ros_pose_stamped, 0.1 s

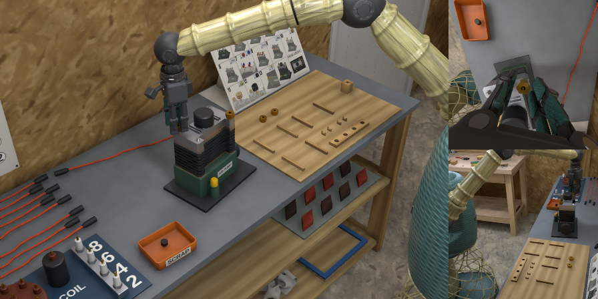R 858 104 242, 0 0 -100, 75 -66 0, 34. Camera 92 1217 1197, 38 -69 -62, -88 -48 -1
pose: {position: {x: 0.8580, y: 0.1044, z: 0.2422}, orientation: {x: -0.911, y: -0.413, z: 0.002, w: 0.000}}
gripper: {position: 0.0340}

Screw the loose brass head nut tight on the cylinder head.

pose: {position: {x: 0.8581, y: 0.1042, z: 0.2420}, orientation: {x: -0.865, y: -0.502, z: 0.002, w: 0.000}}
